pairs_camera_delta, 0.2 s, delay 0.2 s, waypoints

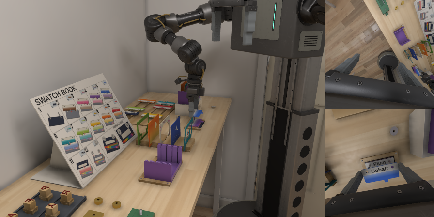R 144 12 1380, 0 95 30, 30 -29 91, 100. L 166 -172 727, 0 95 30, -44 -27 86, 110. Base. Camera 494, 0 -95 -30

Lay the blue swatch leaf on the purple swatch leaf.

R: position x=+0 y=+18 z=+7 grip=-3 | L: position x=+0 y=+0 z=+0 | base forward=+0 left=+0 turn_left=+0.1
